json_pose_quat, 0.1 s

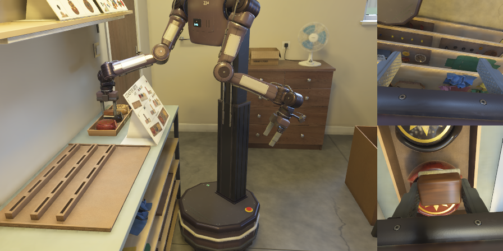R 510 -368 96, 0 0 -100, -72 70 0, 55. L 87 412 69, 35 -29 -89, 64 77 0, 110. Base. Camera 1257 1259 696, -59 -72 -37, -77 64 -2
{"right": {"position": [0.510, -0.368, 0.096], "rotation": [0.002, -0.389, 0.921, -0.002], "gripper": 0.055}, "left": {"position": [0.087, 0.412, 0.069], "rotation": [0.220, 0.331, 0.914, -0.081], "gripper": 0.110}, "base": [0.000, 0.000, 0.000]}

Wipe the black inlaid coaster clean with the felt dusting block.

{"right": {"position": [0.478, -0.410, 0.099], "rotation": [0.000, -0.388, 0.922, -0.001], "gripper": 0.045}, "left": {"position": [0.086, 0.412, 0.070], "rotation": [0.221, 0.331, 0.914, -0.081]}}
